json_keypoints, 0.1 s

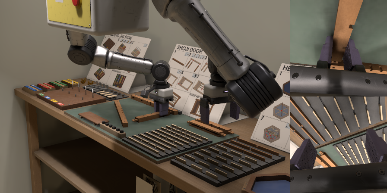R 303 -220 153, 0 0 -100, -96 26 0, 94. L 427 226 34, 0 -1 -100, 0 100 -1, 23. Base. Camera -652 -1125 581, 57 78 -27, 80 -59 -1
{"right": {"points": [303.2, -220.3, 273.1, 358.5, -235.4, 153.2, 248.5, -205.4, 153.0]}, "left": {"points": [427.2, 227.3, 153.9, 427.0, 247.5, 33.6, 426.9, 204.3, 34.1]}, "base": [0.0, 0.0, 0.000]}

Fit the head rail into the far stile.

{"left": {"points": [433.8, 228.0, 153.9, 433.1, 235.8, 33.8, 433.0, 215.8, 34.1]}}
